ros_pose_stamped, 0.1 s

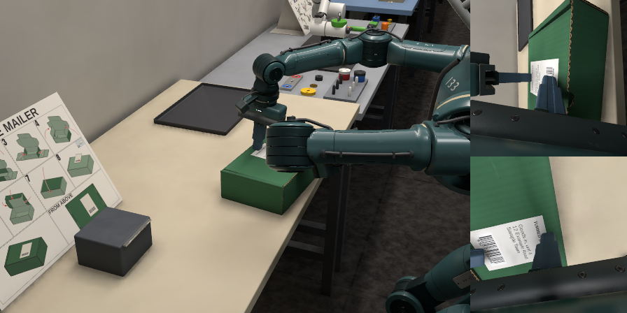R 571 -10 90, 12 1 -99, 99 -1 12, 0. L 460 -5 88, 80 -40 -44, -40 19 -90, 0. Base. Camera -5 1198 752, 42 -78 -46, -88 -47 -1
right_pose: {position: {x: 0.5713, y: -0.0101, z: 0.0902}, orientation: {x: 0.710, y: 0.702, z: 0.047, w: 0.037}}
right_gripper: {position: 0.0000}
left_pose: {position: {x: 0.4605, y: -0.0047, z: 0.0881}, orientation: {x: -0.448, y: 0.721, z: -0.452, w: 0.275}}
left_gripper: {position: 0.0000}
base: {forward: 0.0000, left: 0.0000, turn_left: 0.000}

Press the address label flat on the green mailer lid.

right_pose: {position: {x: 0.5533, y: -0.0109, z: 0.0852}, orientation: {x: 0.710, y: 0.702, z: 0.047, w: 0.036}}
left_pose: {position: {x: 0.4609, y: -0.0044, z: 0.0822}, orientation: {x: -0.449, y: 0.722, z: -0.450, w: 0.273}}
base: {forward: 0.0000, left: -0.0001, turn_left: 0.000}
